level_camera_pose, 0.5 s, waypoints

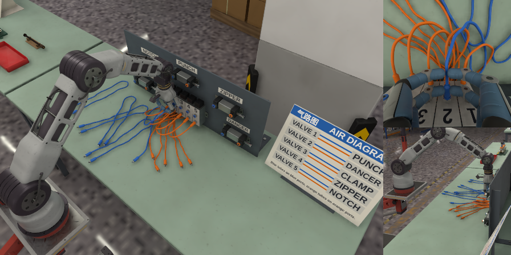R -133 996 1018, 3 100 5, -76 -1 65, 3, tips 18 -10 129, 18 9 129, -18 12 130, -18 -12 131. Base. Camera 1089, -2 74 67, 100 2 0
R467749504503600505424499565003t500500500i500500500m500500500r500500500 B500500500

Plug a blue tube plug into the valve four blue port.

R467749504503600505424499565015t500494501i500507502m500505500r500496499
